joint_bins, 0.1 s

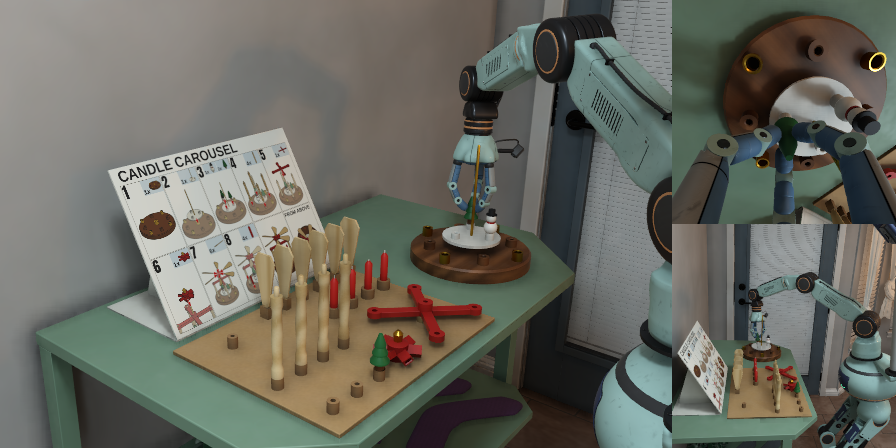R joints 37 52 57 8 71 -144, 500 -366 927, -6 10 -99, -24 96 11, 14, tips 0 -12 147, 15 9 147, -14 8 146. Torso joints 277. Base. Camera -200 1002 1436, 58 -74 -35, -79 -62 2

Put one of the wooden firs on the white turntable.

128 128 128 128 128 128 40 128 126 128 129 128 128 127 129 128 128 128 128 128
